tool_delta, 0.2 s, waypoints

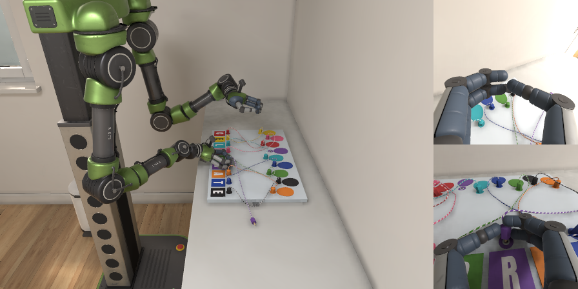R 47 727 1124, 93 35 -12, -10 -8 -99, 6, tips 0 -15 129, 12 4 130, -12 13 130. L 156 508 1155, 73 22 -64, -65 -7 -76, 0, tips 0 10 127, 12 -6 132, -12 -6 132. Base. Camera 1629, -1 50 87, 100 3 0

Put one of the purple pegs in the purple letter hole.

R499500501501501500494t500504498i500498499m500497499 L500500499499500500500t500476480i500520484m500520484 B500501500
